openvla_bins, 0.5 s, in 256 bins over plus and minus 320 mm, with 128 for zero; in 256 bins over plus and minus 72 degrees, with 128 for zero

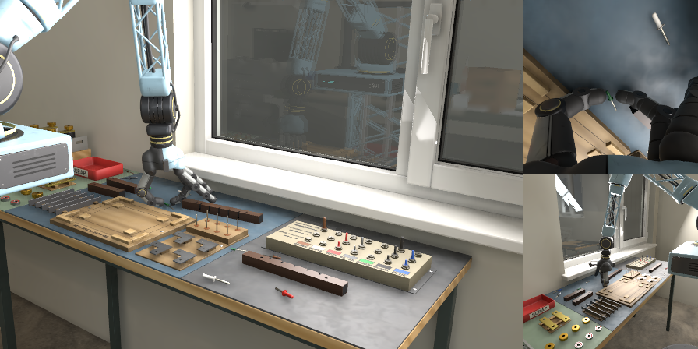R -265 83 1524, 2 93 37, 96 -12 26, 14, tips 0 -20 157, 30 125 157, 0 18 160, -30 123 158. Camera 509, 2 -96 -27

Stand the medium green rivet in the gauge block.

128 129 128 128 128 128 10 128 129 128 128 128 128 128 126 128 128 127 129
